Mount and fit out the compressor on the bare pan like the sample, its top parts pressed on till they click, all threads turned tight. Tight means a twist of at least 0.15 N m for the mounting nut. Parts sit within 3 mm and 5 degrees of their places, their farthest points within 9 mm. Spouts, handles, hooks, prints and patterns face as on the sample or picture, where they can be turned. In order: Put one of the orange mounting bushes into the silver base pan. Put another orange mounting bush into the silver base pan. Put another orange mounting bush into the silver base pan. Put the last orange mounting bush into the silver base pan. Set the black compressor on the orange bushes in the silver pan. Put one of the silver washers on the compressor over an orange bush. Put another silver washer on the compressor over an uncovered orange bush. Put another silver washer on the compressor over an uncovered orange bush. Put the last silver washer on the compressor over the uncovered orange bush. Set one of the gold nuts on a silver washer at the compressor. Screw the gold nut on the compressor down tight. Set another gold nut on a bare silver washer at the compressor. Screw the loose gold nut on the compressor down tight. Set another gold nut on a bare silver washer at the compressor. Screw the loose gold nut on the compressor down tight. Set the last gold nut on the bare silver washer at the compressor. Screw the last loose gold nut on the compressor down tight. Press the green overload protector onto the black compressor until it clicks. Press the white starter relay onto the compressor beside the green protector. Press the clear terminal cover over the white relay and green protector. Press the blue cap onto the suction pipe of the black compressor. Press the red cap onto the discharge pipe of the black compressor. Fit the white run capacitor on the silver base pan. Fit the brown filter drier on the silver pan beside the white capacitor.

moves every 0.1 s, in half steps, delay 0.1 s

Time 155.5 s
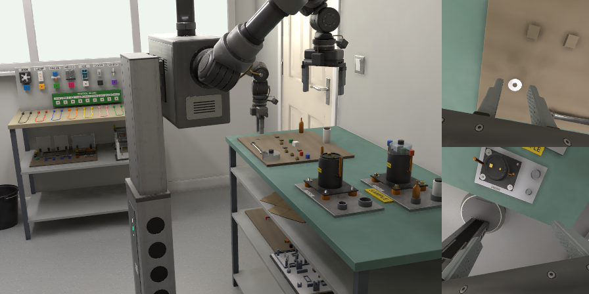C516 R578572637500600500576500435110e557486579 L545656846500600500523500403039e495557828

L498502499
L498506499
L496508498
L494510498
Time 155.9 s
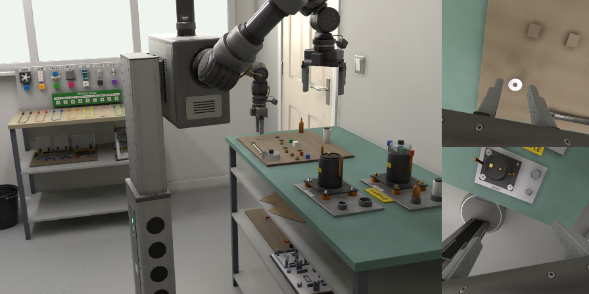C516 R578572637500600500576500435110e557486579 L545657846500600500523500403039e494557828

L494510498
L494510498
L497510497
L495510496
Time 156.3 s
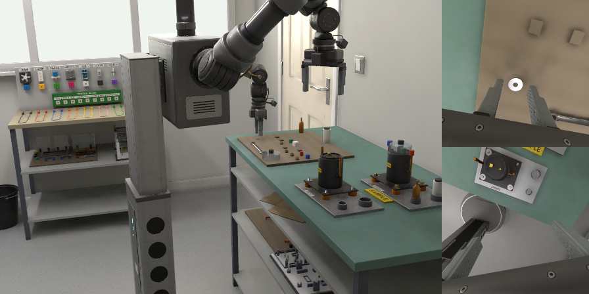C516 R578572637500600500576500435110e557486579 L544659846500600500523500403039e494558828

L496510498
L494510498
L496510498
L496510498
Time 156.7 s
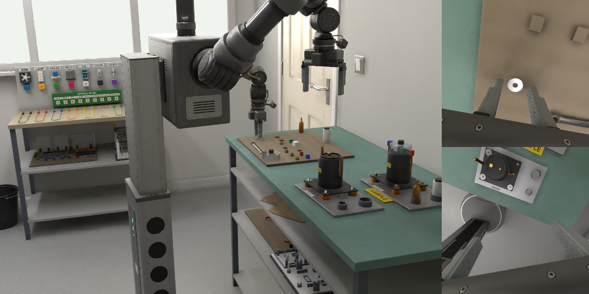C516 R578572637500600500576500435110e557486579 L543661845500600500523500403039e493560828

L498510499
L498510499
L500510500
L500512500
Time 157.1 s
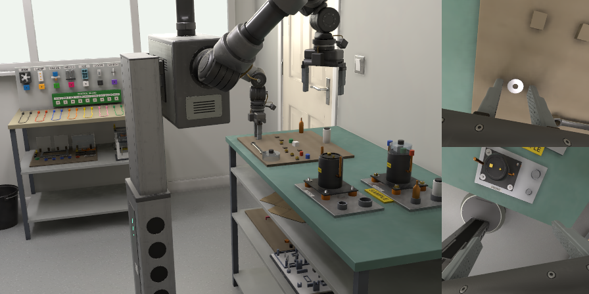C516 R578572637500600500576500435110e557486579 L542663845500600500523500403039e493561828

L500512500
L500512500
L500500500500500500480
hold
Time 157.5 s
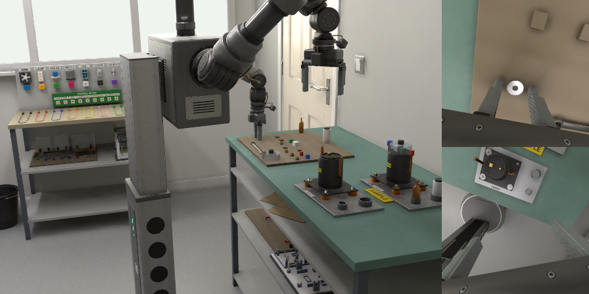C516 R578572636500600500576500435110e557486579 L542664845500600500523500403039e494562828

hold
hold
hold
hold
